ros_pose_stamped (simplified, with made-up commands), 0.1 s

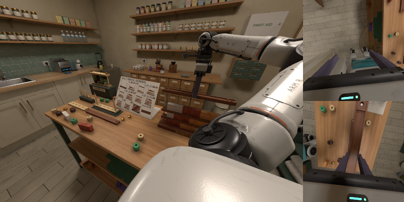R 127 -645 289, 1 0 -100, 0 -100 0, 37. L 363 85 492, 0 0 -100, 0 -100 0, 128. Base. Head -63 29. Camera 111 -81 525, 40 -78 -48, -89 -45 0
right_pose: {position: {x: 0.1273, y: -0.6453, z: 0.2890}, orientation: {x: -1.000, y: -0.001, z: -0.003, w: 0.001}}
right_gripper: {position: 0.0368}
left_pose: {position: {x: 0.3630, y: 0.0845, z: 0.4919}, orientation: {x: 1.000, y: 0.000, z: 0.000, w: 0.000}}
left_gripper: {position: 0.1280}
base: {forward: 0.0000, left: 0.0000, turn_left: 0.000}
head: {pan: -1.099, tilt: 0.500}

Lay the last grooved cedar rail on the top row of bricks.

right_pose: {position: {x: 0.1273, y: -0.6453, z: 0.2867}, orientation: {x: -1.000, y: -0.001, z: -0.003, w: 0.001}}
right_gripper: {position: 0.0011}
left_pose: {position: {x: 0.3630, y: 0.0846, z: 0.4919}, orientation: {x: 1.000, y: 0.000, z: 0.000, w: 0.000}}
base: {forward: 0.0002, left: 0.0000, turn_left: 0.000}
